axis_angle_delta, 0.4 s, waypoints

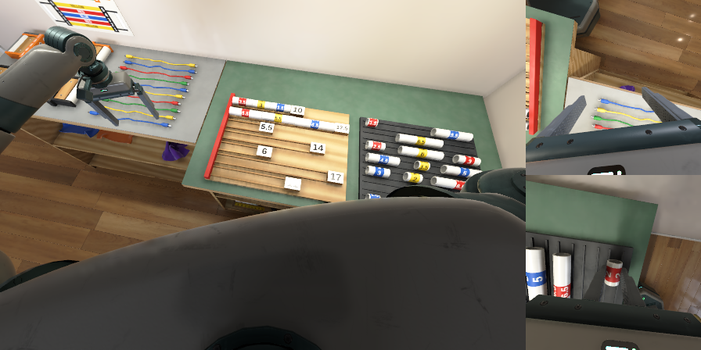R 79 -772 835, 0 0 -100, -92 39 0, 32. L 648 328 948, 0 0 -100, 0 100 0, 128. Base. Head -12 68. Camera 110 -14 1532, 37 -8 -93, -21 -98 0

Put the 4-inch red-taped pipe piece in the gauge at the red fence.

right position: 0.0 0.2 0.6; gripper: 2.2
left position: 0.0 0.0 0.0
base: 0.0 0.0 0.0
head: 0.2 0.0
